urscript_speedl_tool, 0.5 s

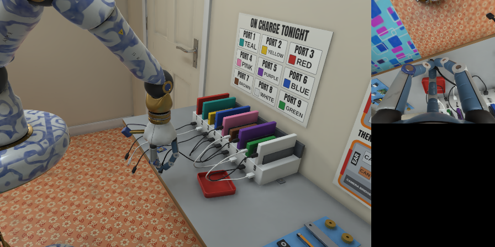R -55 495 654, 2 100 -2, 41 2 91, 4, tips 0 -5 145, 11 4 147, -12 6 146. Base. Camera 1367, 2 47 88, 100 -4 0

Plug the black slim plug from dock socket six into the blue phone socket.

speedl(in_tool([-0.026, 0.012, -0.072, 0.19, -0.04, -0.69]), a=5)
rq_move(255)
set_thumb([0.000, -0.003, 0.002])
set_index([-0.002, 0.000, -0.001])
set_middle([0.002, -0.002, -0.002])
set_base([0.000, 0.000, 0.000])
